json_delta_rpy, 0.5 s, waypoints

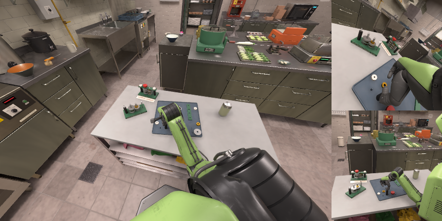R 487 -213 80, 1 -1 -100, 97 -22 1, 15, tips 18 26 107, 17 68 108, 6 44 75, -10 40 66. Head -28 49. Camera 119 -38 633, 58 -31 -75, -48 -88 0

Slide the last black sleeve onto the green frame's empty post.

{"arm": {"position": {"x": -21.6, "y": -18.5, "z": -15.6}, "rotation": {"roll": 0.7, "pitch": 0.6, "yaw": -5.4}, "index": {"index_x": -0.1, "index_y": -0.1, "index_z": -0.1}, "middle": {"middle_x": 0.0, "middle_y": 0.1, "middle_z": 0.2}, "ring": {"ring_x": 0.0, "ring_y": 0.0, "ring_z": 0.1}}}
